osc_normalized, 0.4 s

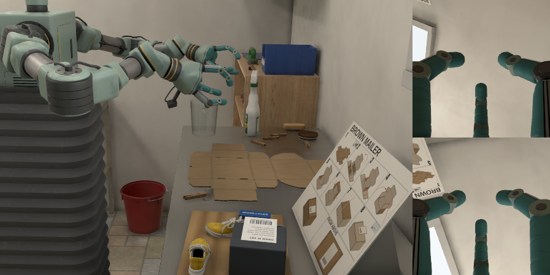R 586 -191 1206, 84 34 -42, 2 75 66, 45, tips 0 -31 146, 26 15 147, -26 15 147. L 640 203 1218, 86 -47 -20, 20 66 -72, 49, tips 0 33 147, 28 -16 146, -28 -16 147. Base. Camera 532 -1518 1487, 1 95 -30, 100 0 2

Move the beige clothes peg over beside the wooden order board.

[-0.332, 0.080, -0.553, -0.628, 0.503, 0.452, 0.36, 0.000, 0.000, 0.000, 0.000, 0.000, 0.000, 0.000, 0.000, 0.000, 0.057, 0.174, -0.553, 0.230, 0.580, 0.118, 0.30, 0.000, 0.000, 0.000, 0.000, 0.000, 0.000, 0.000, 0.000, 0.000, 0.000, 0.000, 0.000]
